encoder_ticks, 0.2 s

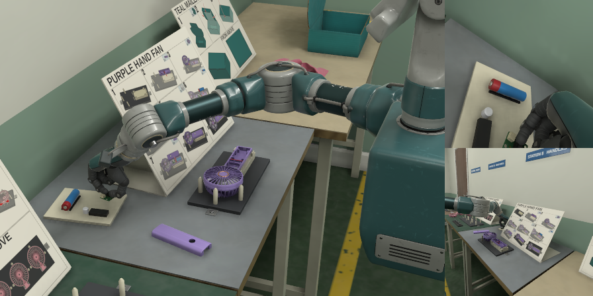R joints 84 26 -91 81 -131 74 -111, 677 -58 33, -1 -7 -100, 99 -15 0, 0, tips 18 35 106, 19 55 108, 6 43 67, -10 41 59, -22 40 54. Torso joints 588. Base. Camera -3 941 783, 34 -82 -47, -92 -39 1
3003,2340,1016,2969,559,2892,786,0,18,35,106,19,55,108,6,43,67,-10,41,59,-22,40,54,588,0,0,2048

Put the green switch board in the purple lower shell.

3006,2324,1015,3059,538,3063,993,0,18,38,105,19,53,106,6,43,67,-10,41,60,-21,40,54,588,0,0,2048
